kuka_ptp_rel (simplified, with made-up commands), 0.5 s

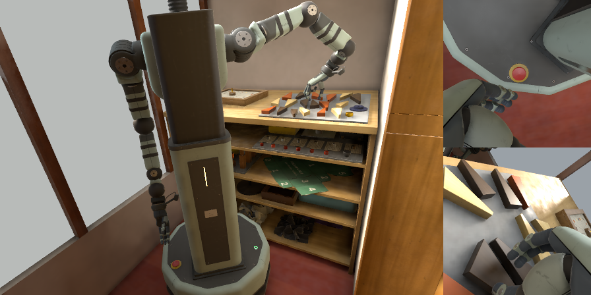R joints 155 66 -80 71 -70 -60 -100, 175 -583 851, -1 0 -100, 39 92 0, 31, tips 13 19 104, 20 62 105, 5 62 105, -8 34 55. L joints 25 3 6 56 3 0 -5, -79 202 419, -92 0 -39, -39 -1 92, 81, tips 13 10 103, 18 -89 104, 3 -90 105, -11 -90 102. Torso joints 691. Base. Camera -884 19 1144, 91 -11 -40, -17 -98 -10

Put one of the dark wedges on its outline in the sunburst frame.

R: PTP_REL {A1 -2.69, A2 2.19, A3 2.92, A4 -1.24, A5 2.13, A6 0.74, A7 -1.79}
R: GRIP(33.2)
R: SET_thumb({thumb_x -0.9, thumb_y -3.7, thumb_z 1.2})
R: SET_index({index_x 0.0, index_y 1.5, index_z 0.0})
R: SET_middle({middle_x 0.0, middle_y 0.9, middle_z 0.1})
R: SET_ring({ring_x -1.0, ring_y 0.0, ring_z -0.2})
